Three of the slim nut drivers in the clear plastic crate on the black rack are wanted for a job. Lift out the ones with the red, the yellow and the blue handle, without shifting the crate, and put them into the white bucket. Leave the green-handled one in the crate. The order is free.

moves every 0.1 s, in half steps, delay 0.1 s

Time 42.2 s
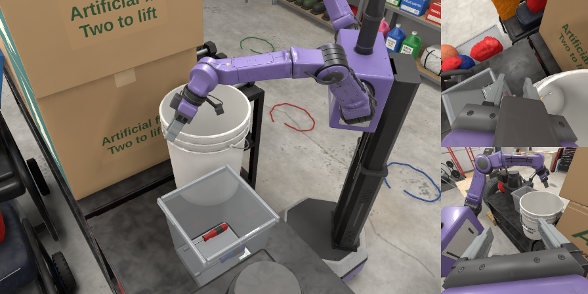C544 R535654601496541409400492501094e610660680 L459699464449584481500522598042e570647481

L532572380511474499500
L540580389511476497500
L548588399513476491500
L552596406514476487500
L553604417517476484500
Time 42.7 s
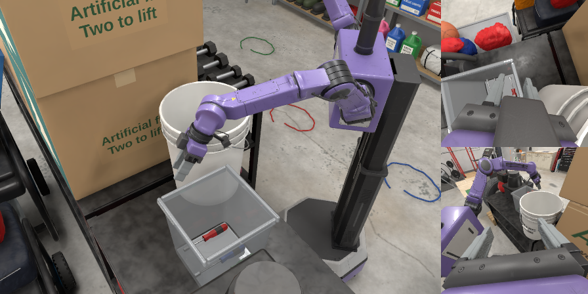C544 R535654601496541409400492501094e610661680 L466715440454586480483514598042e572652470

L555612428518476480500
L556622438519476474500
L555626449520476470500
L557630459521476466500
L558630468521476466500
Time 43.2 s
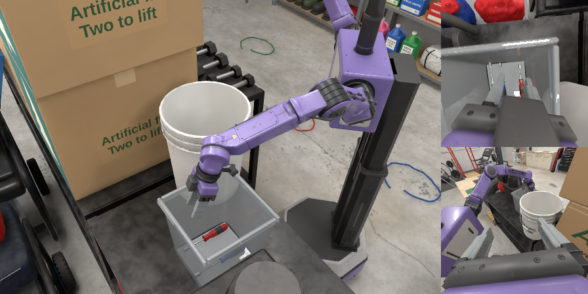C544 R535654601496541409400492501094e610661680 L476736427470594485469505595042e569662462

L560630477522476464500e463582476
L563628482520476466500
L563622488517478467500
L560610491514480471500
L555592496513484476500
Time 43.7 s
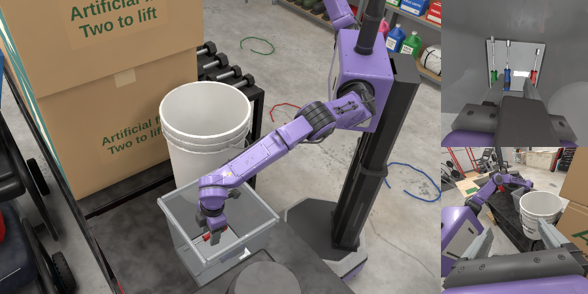C544 R535654601496541409400492501094e610661680 L489766421498600497453501588042e561678458

L546572500510486480500
L537552502506490485500
L526538503503492490500
L516522502
L508510502501498498500
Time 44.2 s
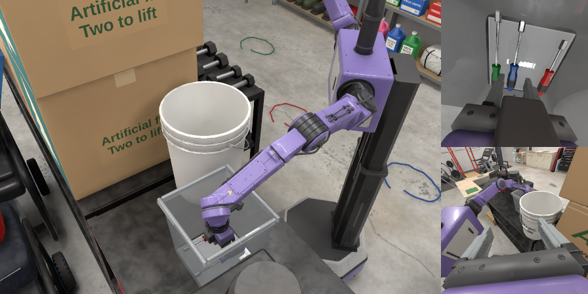C544 R535654601496541409400492501094e610661680 L498779421510599503446503584042e558687457

hold
hold
hold
L500524500
L500546500500498500500
L502564499
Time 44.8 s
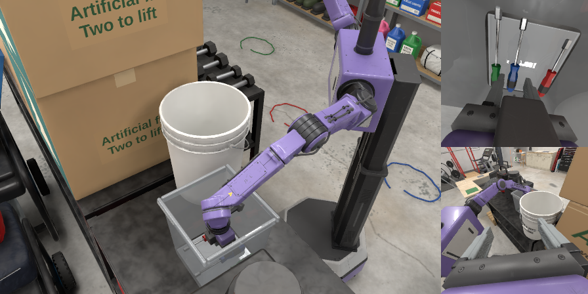C544 R535654601496541409400492501094e610661680 L498781422511599503445503584042e557688457

L501566498
L501556498
L500542500
L502526501
L500514500
